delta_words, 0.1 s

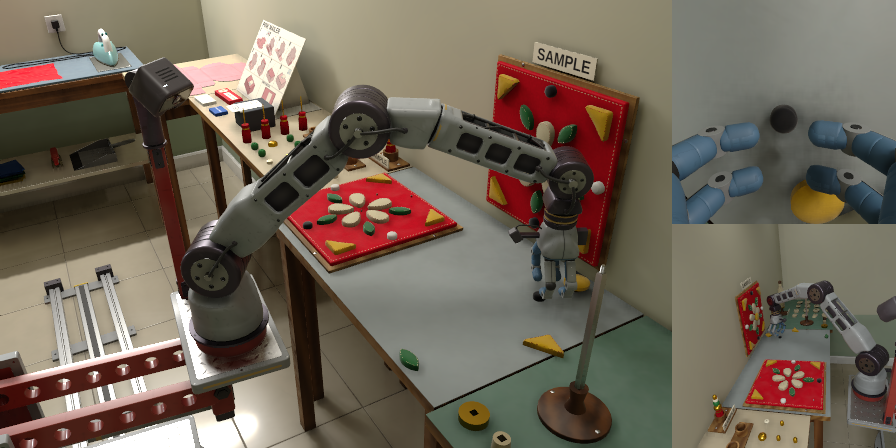R 387 731 986, 0 100 0, 5 0 100, 33, tips 18 -24 131, 18 25 131, -18 24 130, -18 -24 130. Base. Camera 756, -3 50 87, 100 5 0

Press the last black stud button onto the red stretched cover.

R down 1 tipaway 0t500499500i500500500m500500500r500500500 B500500500
